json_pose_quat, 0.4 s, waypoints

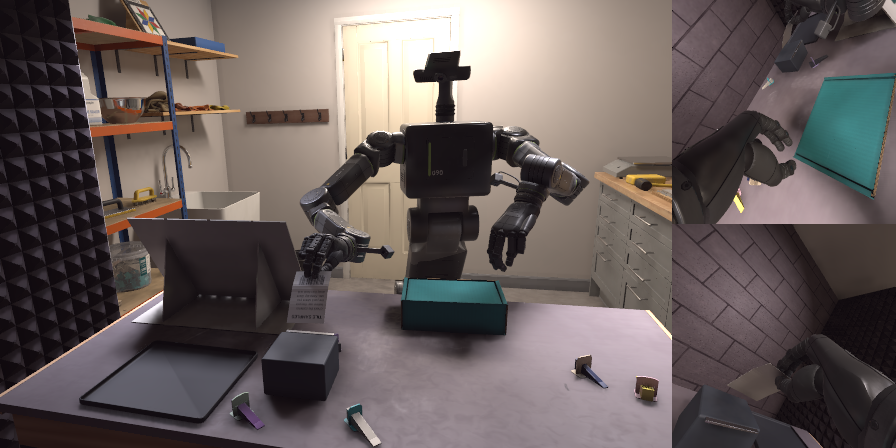R 705 -435 1082, 77 -42 -47, 41 -23 88, 0, tips 15 42 123, 24 53 125, 7 54 124, -11 42 56, -22 42 51. L 618 -10 1061, 0 0 -100, -62 78 0, 21, tips 15 -29 124, 24 -65 125, 6 -65 125, -10 -40 66, -22 -39 59. Base. Camera 1608 -383 1414, -97 0 -24, 1 100 -4
{"right": {"position": [0.705, -0.435, 1.082], "rotation": [0.443, 0.738, 0.436, 0.263], "gripper": 0.000, "thumb": [0.015, 0.042, 0.123], "index": [0.024, 0.053, 0.125], "middle": [0.007, 0.054, 0.124], "ring": [-0.011, 0.042, 0.056], "little": [-0.022, 0.042, 0.051]}, "left": {"position": [0.618, -0.010, 1.061], "rotation": [0.002, 0.330, -0.944, -0.001], "gripper": 0.021, "thumb": [0.015, -0.029, 0.124], "index": [0.024, -0.065, 0.125], "middle": [0.006, -0.065, 0.125], "ring": [-0.010, -0.040, 0.066], "little": [-0.022, -0.039, 0.059]}, "base": [0.000, 0.000, 0.000]}

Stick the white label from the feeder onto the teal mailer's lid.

{"right": {"position": [0.636, -0.313, 1.084], "rotation": [0.440, 0.729, 0.450, 0.271], "thumb": [0.016, 0.049, 0.120], "index": [0.023, 0.048, 0.123], "middle": [0.006, 0.051, 0.123], "ring": [-0.010, 0.042, 0.056]}, "left": {"position": [0.617, -0.010, 1.061], "little": [-0.021, -0.039, 0.059]}}
